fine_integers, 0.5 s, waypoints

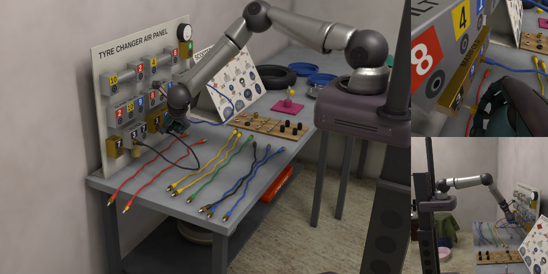R 690 81 884, 49 16 -86, 1 -98 -18, 1, tips 18 35 106, 19 57 108, 7 45 63, -10 43 56, -22 42 51. Base. Camera -173 1310 1616, 44 -78 -45, -87 -50 1
69015,8108,88382,-28714,552,-7450,108,1829,3511,10630,1856,5746,10788,661,4493,6300,-998,4252,5582,-2185,4196,5058,0,0,0

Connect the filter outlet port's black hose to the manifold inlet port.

70069,8089,88693,-28708,545,-7457,0,1926,5005,9792,2140,4303,9919,664,4425,6293,-1048,4204,5637,-2146,4198,5045,0,-1,1
